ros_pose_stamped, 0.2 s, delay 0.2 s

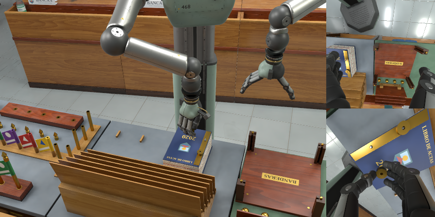R 421 -65 143, 0 -1 -100, 69 -72 1, 21, tips 0 -18 145, 23 13 146, 0 21 148, -23 13 145. L 428 225 303, -2 -3 -100, 38 92 -4, 126, tips 0 93 134, 23 -90 136, 0 -91 136, -23 -91 135. Base. Camera 1560 -166 1165, -78 -1 -62, 4 100 -6
right_pose: {position: {x: 0.4209, y: -0.0652, z: 0.1428}, orientation: {x: 0.928, y: 0.372, z: 0.001, w: 0.003}}
right_gripper: {position: 0.0208}
right_thumb: {thumb_x: 0.0000, thumb_y: -0.0178, thumb_z: 0.1455}
right_index: {index_x: 0.0230, index_y: 0.0132, index_z: 0.1458}
right_middle: {middle_x: 0.0000, middle_y: 0.0206, middle_z: 0.1475}
right_ring: {ring_x: -0.0230, ring_y: 0.0131, ring_z: 0.1454}
left_pose: {position: {x: 0.4277, y: 0.2247, z: 0.3026}, orientation: {x: -0.194, y: -0.981, z: 0.019, w: 0.008}}
left_gripper: {position: 0.1261}
left_thumb: {thumb_x: 0.0000, thumb_y: 0.0926, thumb_z: 0.1342}
left_index: {index_x: 0.0230, index_y: -0.0904, index_z: 0.1359}
left_middle: {middle_x: 0.0000, middle_y: -0.0907, middle_z: 0.1358}
left_ring: {ring_x: -0.0230, ring_y: -0.0906, ring_z: 0.1355}
base: {forward: 0.0000, left: 0.0000, turn_left: 0.000}

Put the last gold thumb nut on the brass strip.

right_pose: {position: {x: 0.4470, y: -0.0264, z: 0.1390}, orientation: {x: 0.882, y: 0.470, z: 0.001, w: 0.001}}
right_gripper: {position: 0.0056}
right_thumb: {thumb_x: 0.0000, thumb_y: -0.0140, thumb_z: 0.1443}
right_index: {index_x: 0.0230, index_y: 0.0131, index_z: 0.1455}
right_middle: {middle_x: 0.0000, middle_y: 0.0118, middle_z: 0.1450}
right_ring: {ring_x: -0.0230, ring_y: 0.0130, ring_z: 0.1453}
left_pose: {position: {x: 0.4274, y: 0.2253, z: 0.3025}, orientation: {x: -0.194, y: -0.981, z: 0.019, w: 0.007}}
left_thumb: {thumb_x: 0.0000, thumb_y: 0.0927, thumb_z: 0.1343}
left_index: {index_x: 0.0230, index_y: -0.0903, index_z: 0.1359}
left_middle: {middle_x: 0.0000, middle_y: -0.0902, middle_z: 0.1364}
left_ring: {ring_x: -0.0230, ring_y: -0.0905, ring_z: 0.1356}
base: {forward: 0.0000, left: 0.0001, turn_left: 0.000}
